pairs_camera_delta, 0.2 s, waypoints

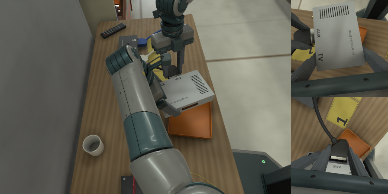R 102 -95 697, 12 64 76, 93 -34 14, 47. L 79 4 647, 50 32 80, 35 77 -53, 121. Camera 712, -7 -54 -84

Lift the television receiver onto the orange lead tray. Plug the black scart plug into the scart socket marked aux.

R: position x=+2 y=+4 z=-4 rotation rx=-0.2 ry=+0.1 rz=-0.1 grip=-10 | L: position x=+0 y=-1 z=-1 rotation rx=+0.2 ry=+0.4 rz=-0.2 grip=-10
